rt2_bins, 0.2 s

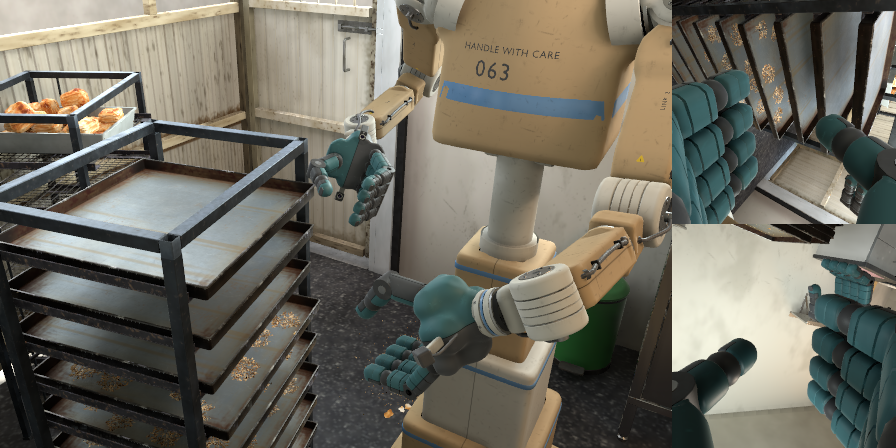R 313 -245 1134, 91 40 -13, -42 86 -30, 47, tips 0 -38 180, 43 35 183, 14 35 183, -14 35 183, -43 35 183. L 573 -20 1057, -8 -83 -55, -6 -55 83, 54, tips 0 42 180, 43 -38 184, 14 -38 184, -14 -38 184, -43 -38 184. Camera 1223 301 1594, -76 -47 -44, -53 85 0

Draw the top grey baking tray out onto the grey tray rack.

0 113 112 114 114 113 96 178 128 128 128 128 128 128 128 128 128 128 128 128 128 128 128 119 111 126 112 131 128 166 128 128 128 128 128 128 128 128 128 128 128 128 128 128 128
